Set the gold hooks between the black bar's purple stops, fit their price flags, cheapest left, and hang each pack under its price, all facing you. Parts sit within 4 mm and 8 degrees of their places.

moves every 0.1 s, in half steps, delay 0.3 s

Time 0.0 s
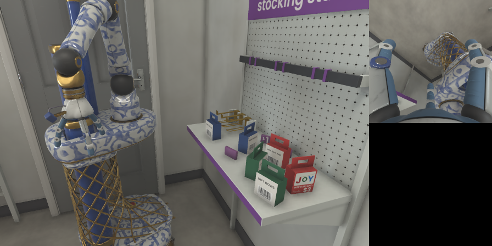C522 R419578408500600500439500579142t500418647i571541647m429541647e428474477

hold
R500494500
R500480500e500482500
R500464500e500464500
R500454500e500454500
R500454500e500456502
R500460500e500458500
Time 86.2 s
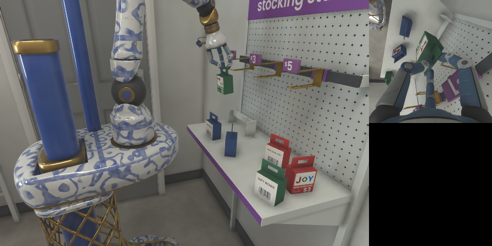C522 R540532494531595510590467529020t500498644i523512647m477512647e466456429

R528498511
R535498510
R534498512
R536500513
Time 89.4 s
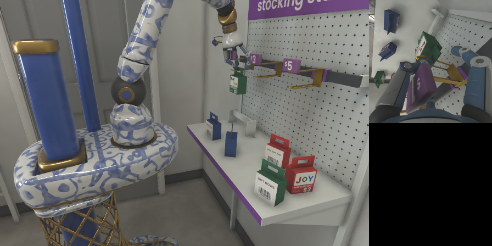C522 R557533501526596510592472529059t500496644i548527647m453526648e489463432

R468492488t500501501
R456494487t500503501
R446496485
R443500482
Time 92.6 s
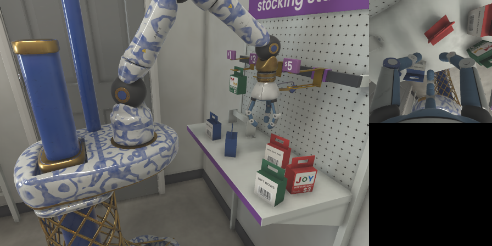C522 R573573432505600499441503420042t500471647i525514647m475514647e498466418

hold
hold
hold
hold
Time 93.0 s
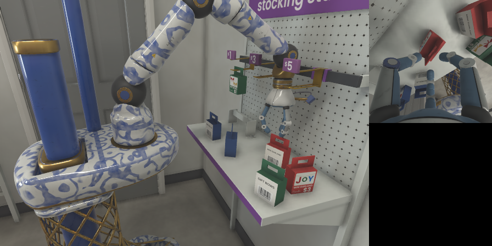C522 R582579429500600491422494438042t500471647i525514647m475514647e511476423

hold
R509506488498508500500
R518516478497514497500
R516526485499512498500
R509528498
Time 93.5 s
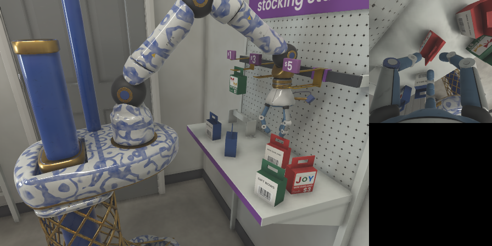C522 R581578429501600491422495437042t500471647i525514647m475514647e511476423

R504520501
hold
hold
hold
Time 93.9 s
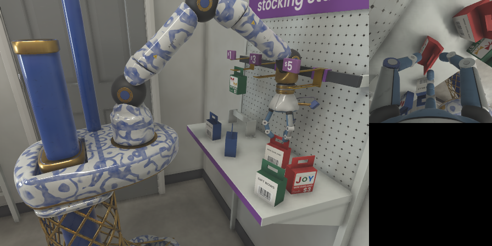C522 R584583426501599490418495443042t500471647i525514647m475514647e514479423

Rt500507501i498499500m502499500
hold
Rt500507501
Rt500509499
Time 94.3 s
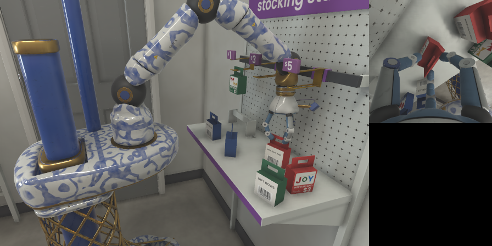C522 R585584426501599490418495443042t500471647i525514647m475514647e515479423

Rt500510498
Rt500511498
Rt500511497
Rt500511497
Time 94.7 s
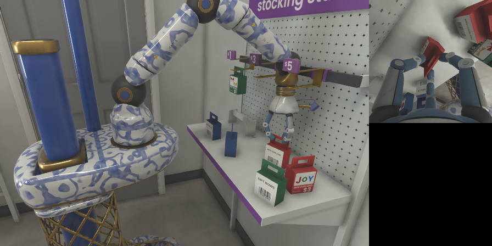C522 R585584426501599490418495443032t500482647i523514647m477513647e515479423

Rt500511496
Rt500507497
Rt500506497
Rt500506497i499498500m500498500
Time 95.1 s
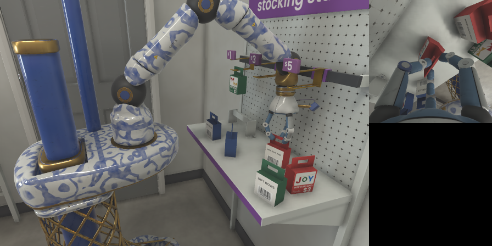C522 R585584426501599490418495443023t500495644i523514647m477513647e515479423

R498496501t500507497i499497499
R497482503500498500500i499496499m501496500
R492466506500492500500i499494498m501495499
R472450516502474499500t500505497i499493498m502493498
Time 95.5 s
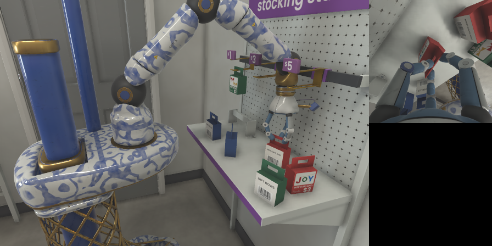C522 R585584426501599490418495443021t500499643i523515647m477515647e515479423

R447440522505456497500e434448482
R433432515508440494500
R431432504509430490500
R439434496510424486500
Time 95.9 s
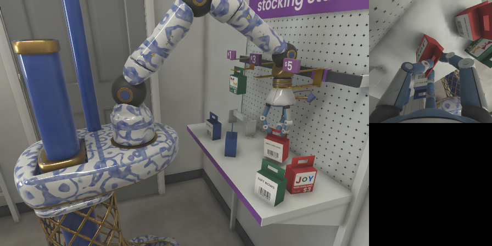C522 R581576429503600491426496433020t500500643i523513646m477514647e510475423

R447438489508422485500
R452440484506424485500
R453442482504424482500
R454444485501424480500
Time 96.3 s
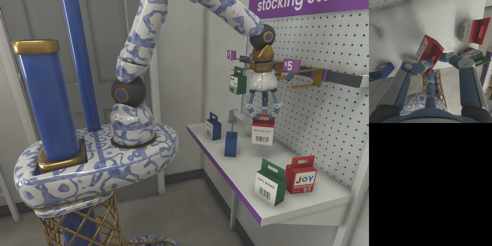C522 R568562430515599501468506405020t500499643i523513646m477514647e490463418

R457446490499424477500
R466452504493426480500
R473460520484426480500
R479466534478426482500
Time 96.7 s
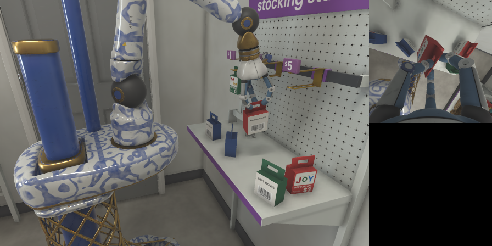C522 R558550427525596514524508403020t500499643i523513646m477514647e470457420

R484470539475428484500
R488472542475430486500
R490474543473430485500
R491474545470428487500
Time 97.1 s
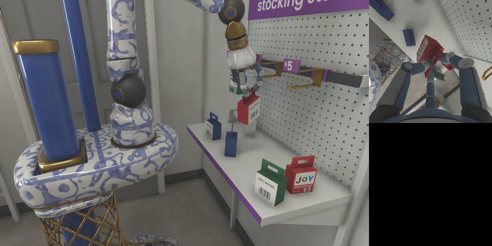C522 R553542432530594517570490429020t500499643i523513646m477514647e458455425

R495476546470428489500
R503480548471430491500
R510482546473434493500
R517486539479448495500
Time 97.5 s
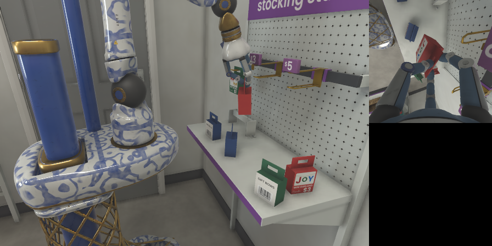C522 R550536441532594514593471477020t500499643i523513646m477514647e452456428

R519490531484462498500
R514494518492480500500
R505498505498494500500
R500498500
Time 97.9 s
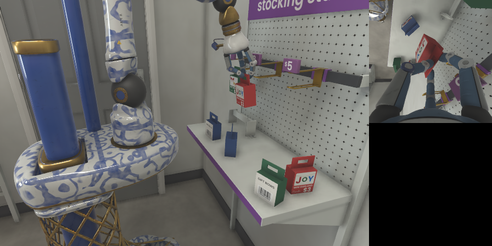C522 R553533450532594511591467524020t500499643i523513646m477514647e454456427

hold
R500498500
R492492498
R486488497500502500500
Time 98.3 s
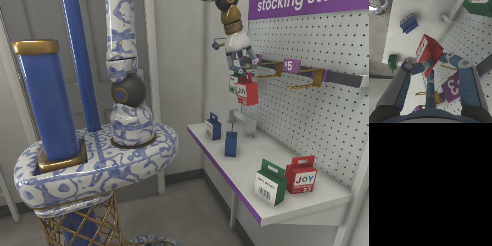C522 R554532451531594510590467530020t500499643i523513646m477514647e457455426

R485508486501510502500
R492538473503520503500
R500566457505536505500
R505584446507552506500
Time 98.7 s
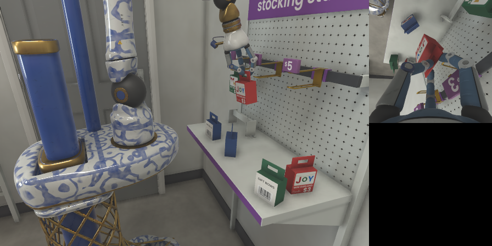C522 R552531451531595510590467528020t500499643i523513646m477514647e455455427

R510592441509560506500
R513594439509562506500
R510594441508562508500
R510594443508562508500
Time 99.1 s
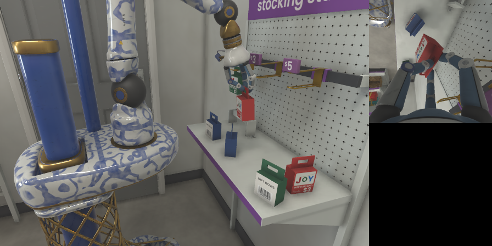C522 R552546441529595505596471499020t500499643i523513646m477514647e458455426

R504592448506558508500e574514466
R500590451502554507500
R497572460501542504500
R498550475501528502500
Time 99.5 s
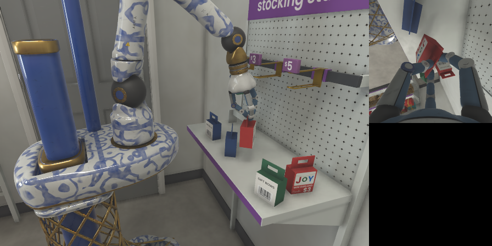C522 R554566429524597499587478456020t500499643i523513646m477514647e472457421

R497524487500516500500
hold
hold
hold
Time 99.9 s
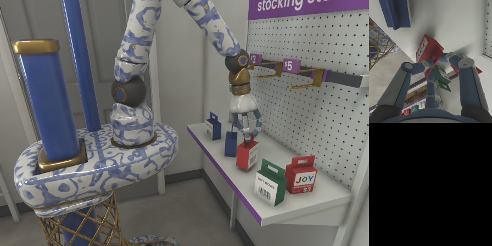C522 R554579422520598495573482434020t500499643i523513646m477514647e484460416

hold
hold
R500508500
R501516502500502502500
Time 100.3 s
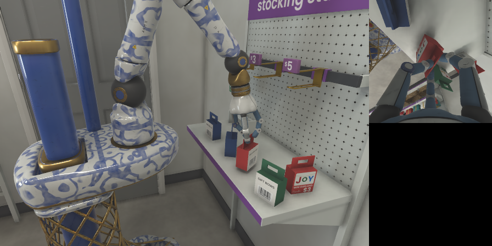C522 R554580421520598494571481432020t500499643i523513646m477514647e485460417

R501518502
R500516500
R498510500
hold
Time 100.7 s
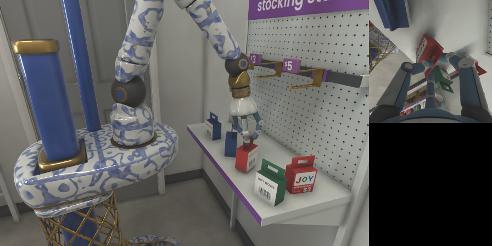C522 R554583421519598494571482432020t500499643i523513646m477514647e486461417

hold
hold
Rt500494500i505503500m494503500
Ri505503499
Rt500494499m495503499
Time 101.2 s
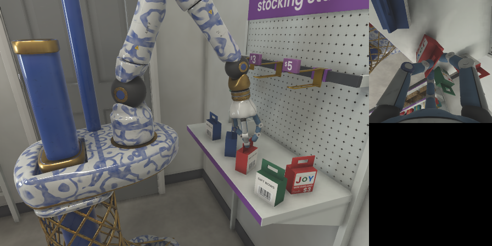C522 R554584421519598494571482432020t500499643i523513646m477514647e488462417

Rt500494500i506503500m496503500
Rt500491501i503502500m498501500
Rt500489503i501501501
Rt500488503
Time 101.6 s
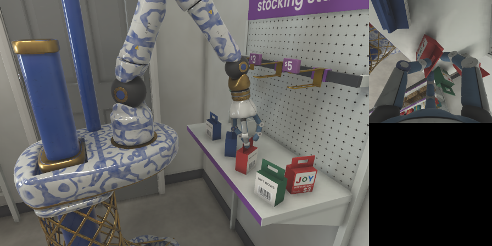C522 R554584421519598494571482432031t500493643i528516645m472516646e488462417

Rt500490503
hold
hold
R500486500
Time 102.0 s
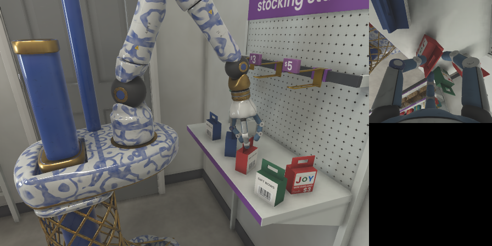C522 R554584421519598494571482432042t500482645i530517646m470517646e488462417

R500472498
R500476498496500499500
R502488499492500498500
hold
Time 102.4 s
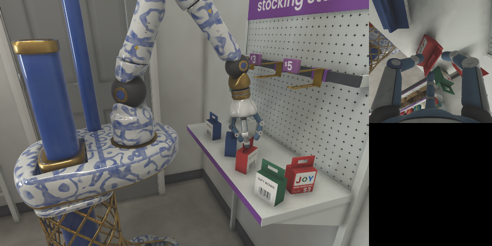C522 R554583421519598494571482432045t500476647i530517646m470517646e488461417

hold
hold
R500500500492500498500t500495500i496498500m504498500
R502500500484500496500
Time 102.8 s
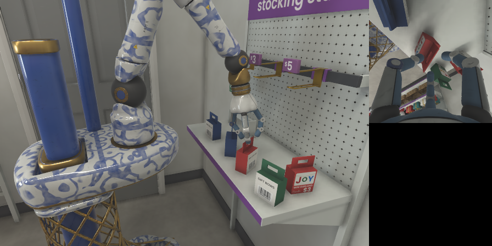C522 R554580421520597490571479433046t500476647i529517646m470517646e485461418

R502506500484500496500
R502512499488500497500
R500516500i499499500
R495518503496498499500
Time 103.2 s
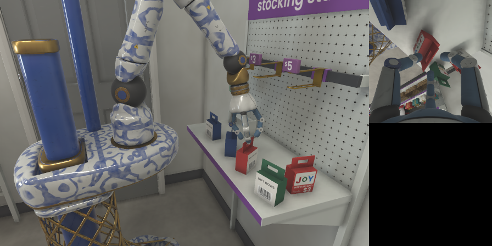C522 R554580421522596484571473434044t500472647i526516646m473515646e485461420

R495514503
hold
hold
hold
